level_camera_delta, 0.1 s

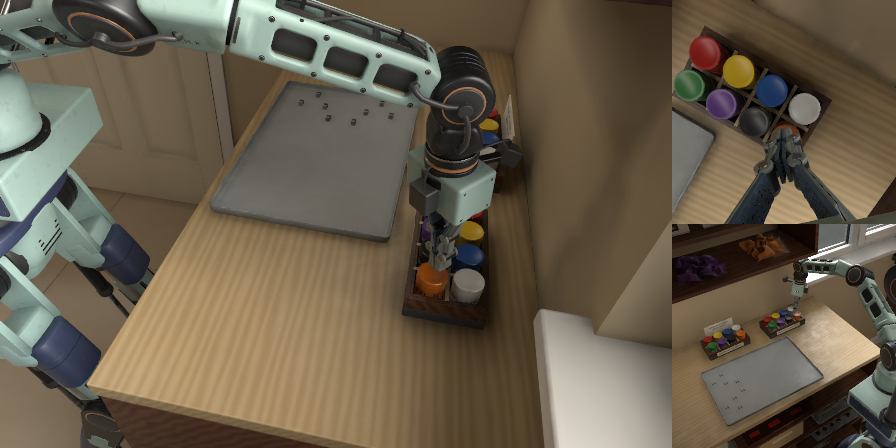R 167 535 499, 11 99 6, 55 -1 -84, 0. Base. Camera 637, 2 69 73, 100 -3 0

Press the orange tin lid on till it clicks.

R500507500500500500501 B500500500
